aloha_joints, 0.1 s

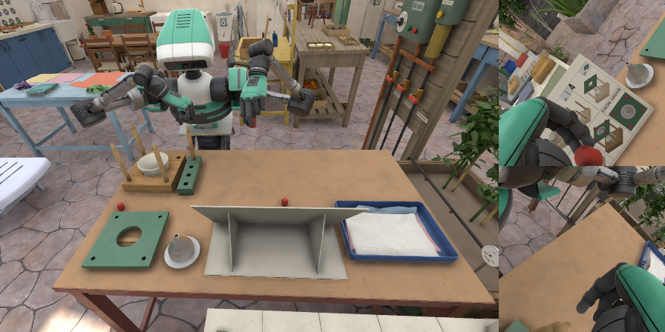R joints 103 39 -58 122 116 -81 -11, 327 1 246, 0 -1 -100, -17 98 -1, 14, tips 15 27 124, 15 67 125, 6 43 74, -10 41 66, -21 39 60. L joints 90 63 -29 117 79 -102 21, 480 268 325, 14 9 -99, -94 34 -11, 17, tips 16 -29 124, 24 -60 125, 6 -61 125, -10 -43 56, -22 -42 51. Torso joints 164. Base. Camera 1163 283 696, -77 -3 -63, -2 100 -3
[1.570, 1.096, -0.503, 2.038, 1.374, -1.778, 0.364, 0.17, 0.016, -0.029, 0.124, 0.024, -0.060, 0.125, 0.006, -0.061, 0.125, -0.010, -0.043, 0.056, -0.022, -0.042, 0.051, 1.798, 0.678, -1.017, 2.128, 2.019, -1.415, -0.198, 0.14, 0.015, 0.027, 0.124, 0.015, 0.067, 0.125, 0.006, 0.043, 0.074, -0.010, 0.041, 0.066, -0.021, 0.039, 0.060, 0.164, 0.000, 0.000, 0.000]

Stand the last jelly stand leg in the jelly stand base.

[1.570, 1.096, -0.503, 2.039, 1.374, -1.778, 0.364, 0.02, 0.017, -0.049, 0.118, 0.022, -0.052, 0.122, 0.006, -0.051, 0.121, -0.010, -0.043, 0.055, -0.022, -0.042, 0.051, 1.777, 0.690, -1.026, 2.150, 2.002, -1.400, -0.202, 0.13, 0.015, 0.027, 0.124, 0.015, 0.067, 0.125, 0.006, 0.044, 0.074, -0.010, 0.041, 0.065, -0.022, 0.039, 0.059, 0.164, 0.000, 0.000, 0.000]
